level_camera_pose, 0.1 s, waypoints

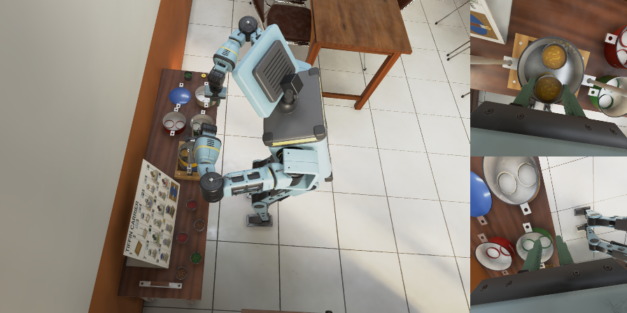R 30 1436 1091, 0 100 0, 100 0 -5, 28. L -53 1465 803, -26 97 1, 4 0 100, 51. Base. Camera 1586, 9 88 47, 100 -10 0
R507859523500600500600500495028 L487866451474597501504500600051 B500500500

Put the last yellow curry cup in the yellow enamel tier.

L487872451474597500504501600046
